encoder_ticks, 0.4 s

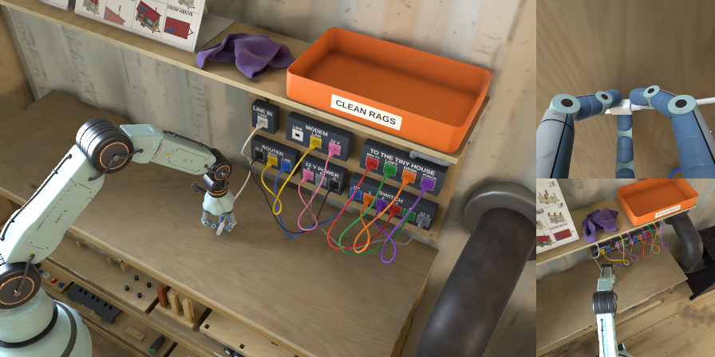R joints 21 40 86 4 46 10, 517 -203 32, 0 0 -100, 84 -55 0, 13, tips 0 -13 144, 12 6 144, -15 7 145. Torso joints 283. Base. Camera -338 -902 1298, 61 38 -70, 52 -85 0
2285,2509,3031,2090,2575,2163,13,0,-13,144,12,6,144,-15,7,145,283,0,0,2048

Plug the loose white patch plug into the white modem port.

2239,2516,3003,2082,2594,2479,1,0,0,137,-8,-5,131,6,-4,132,283,0,0,2048
